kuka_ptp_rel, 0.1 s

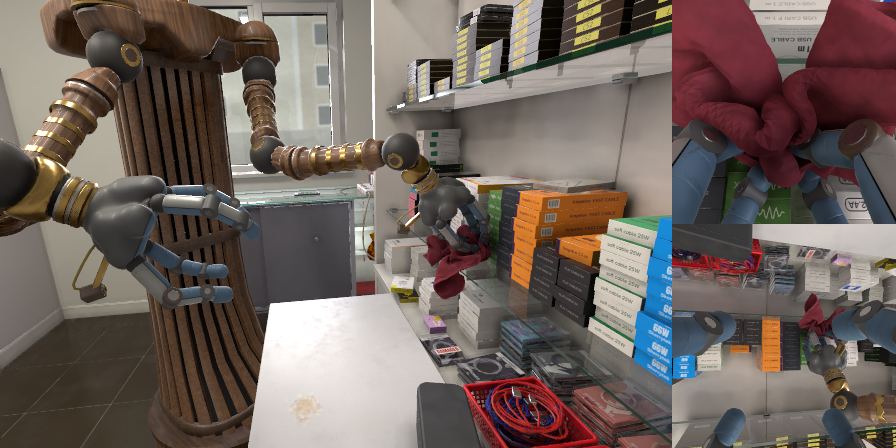R joints 74 41 -63 88 94 -78 -110, 730 -391 1114, 44 76 -47, -44 64 63, 109, tips 0 -65 179, 64 0 179, 0 64 179, -64 0 179. L joints -45 51 58 65 -68 -65 -1, 908 154 1016, 45 46 -76, -88 12 -46, 14, tips 0 17 178, 21 -1 178, 1 -17 180, -18 2 179. Torso joints 516. Camera 1159 -672 1273, -61 75 -24, 78 62 -4

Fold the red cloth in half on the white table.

R: GRIP(109.8)
L: GRIP(0.6)
